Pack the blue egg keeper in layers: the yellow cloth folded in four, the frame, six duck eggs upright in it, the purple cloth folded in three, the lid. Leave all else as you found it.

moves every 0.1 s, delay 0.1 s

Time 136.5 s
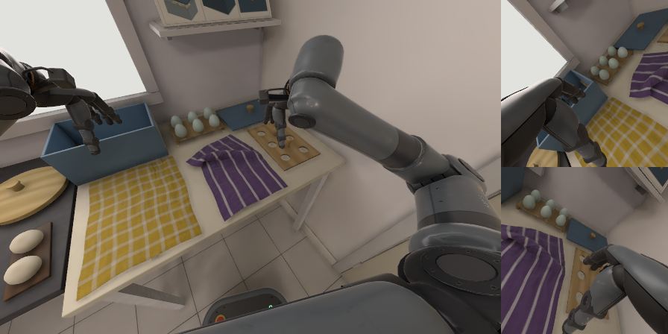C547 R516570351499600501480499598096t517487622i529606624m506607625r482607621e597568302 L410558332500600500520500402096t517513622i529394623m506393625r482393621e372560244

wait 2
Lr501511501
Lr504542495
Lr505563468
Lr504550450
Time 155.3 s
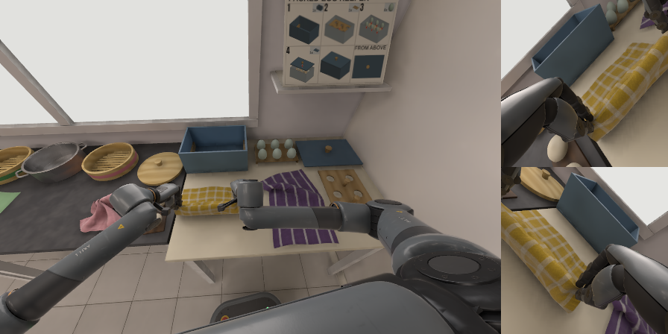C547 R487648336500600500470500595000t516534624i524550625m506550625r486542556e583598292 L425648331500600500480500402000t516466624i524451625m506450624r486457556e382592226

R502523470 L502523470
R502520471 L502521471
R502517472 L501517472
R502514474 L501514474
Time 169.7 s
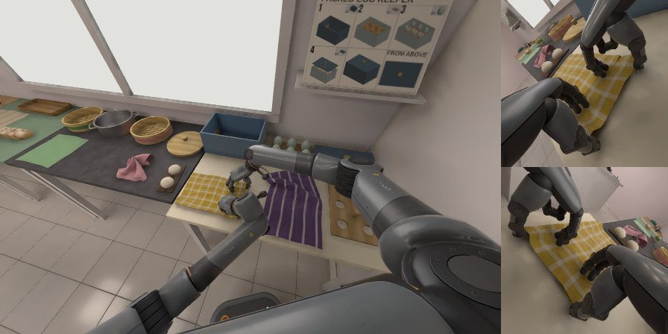C547 R485663367497600500401497486052t516510624i527580625m506578624r487541567e564580314 L478663336499600502576502436054t516493624i526422625m506422624r487460566e441620249

R498506500499500500500t501505500i500495500m500496501 L496505503t501500500i500505500m500504501
R498506500t500505500i500495500m500496501 L496505503i500505500m500504501
R498506499t500505500i500495500m500495500 L496505502t501499500i500505500m500504500
R497506499t500506500i500495500m500495500 L496505502i500505500m500505500
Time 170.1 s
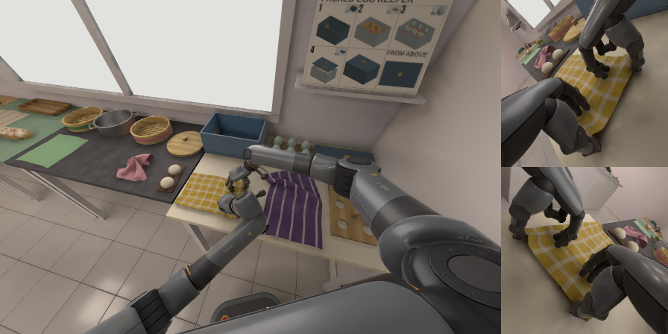C547 R483663367497600500401497486044t516512624i526573625m506571624r487541567e562580315 L477663338498600503576503436050t517495624i526428625m506429624r487460566e440620249

R497506500i500495500m500495500 L496505502t500499500i500505500m500505500
R497506500t501506500i500495500m500496500 L495505502498499500500i500505500m500504500
R497506500t501507500i500495500m500496501 L495505502i500505500m500504500
R497506500t501507500i500495500m500496501 L496506502i500505500m500504500
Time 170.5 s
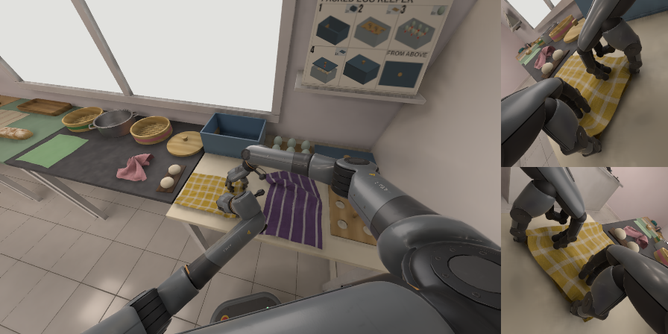C547 R482663367497600500401497486038t516513624i525568625m506566624r487541567e561580315 L476663338499600502577503436045t517495624i525433625m506433624r487460566e440620250

R498506500t501507500i500495500m500496501 L496506502499500500500i500505500m500504500
R498507500t500508500i500495500m500495500 L495505502i500504500m500504500
R497507500t500508500i500495500m500495500 L495506502i500504500m500504501
R497507500t500509499i499495500m500495500 L496506502i500504500m500504501
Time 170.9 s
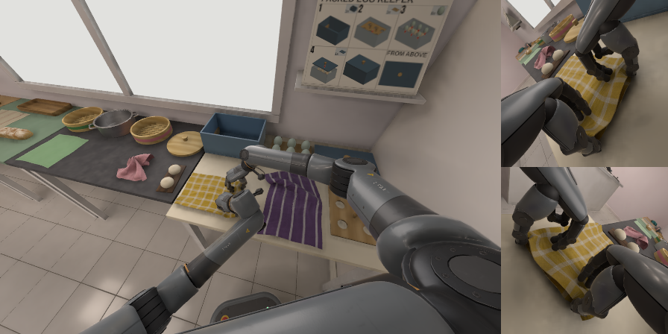C547 R480663367497600500401497486029t517516624i525563625m506560624r487541567e560581315 L474663339499600503577503436039t517495624i525439624m506439624r487460566e440619250

R498507500t501510499i499494500m500495500 L496505502i500504500m500504500
R499507500t501510499i499494500m500495500 Li500504500m500504500
Rt501507500i499494500m500496501 Li500504500m500504500
Rt500506500i499494500m500496501 Li500504501m500504501
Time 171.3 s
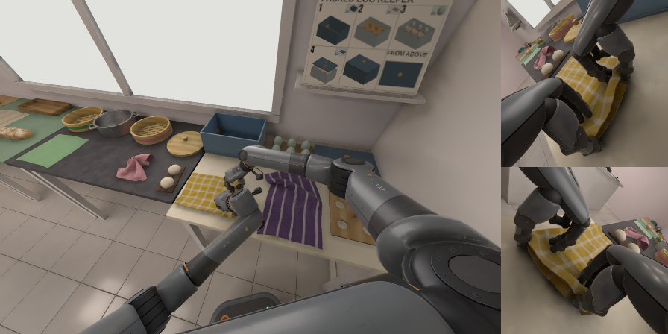C547 R479663366497600500401497486011t517526623i524555625m506553624r487541567e560581315 L474663340499600502577503436033t517495624i524445624m506445624r487460566e440619250

Rt500506500i499494499m500496500 Li500504500m500504500
Rt500507500m500499500 L499506499i499506499m500505500
Rt500508500i500496499m500501500 Lm500505500
Rt500505499i500498500m500499500 L499506499t500488500m500502499
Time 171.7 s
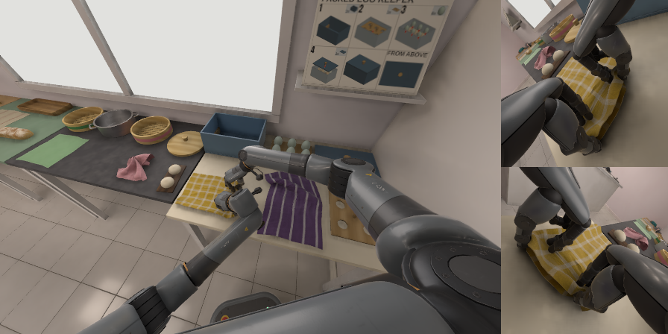C547 R479662366497600500401497486005t517529624i524551625m506550625r487541567e560581315 L473663340499600503577503436028t517494624i524449625m506450624r487460566e439619251

Rt500510497i500494498m500495498r500500499 Lt501482499i500506498m500503498r500500497
Rt501515496i499491497m500492497r500500497 Lt501479498i499508497m500505497
Rt501517495i499491497m500492497 Lt501482498i499509497m500507498r500500497
Rr500500497 Lt501485498r500500497
